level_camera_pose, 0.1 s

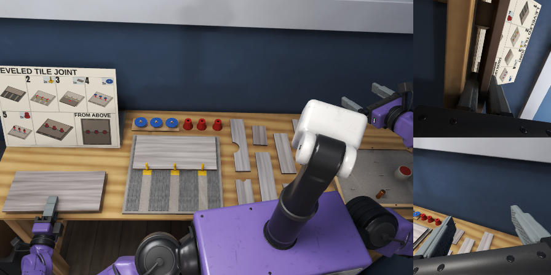R 488 655 702, -33 29 90, 89 -21 40, 94. L -442 1024 523, -4 0 100, 0 -100 0, 18. Base. Camera 1048, 5 78 62, 100 -6 0
R622664426467529590589479540094 L389756381496500600500400500018 B500500500

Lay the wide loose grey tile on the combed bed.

L389756381496500600500400500000
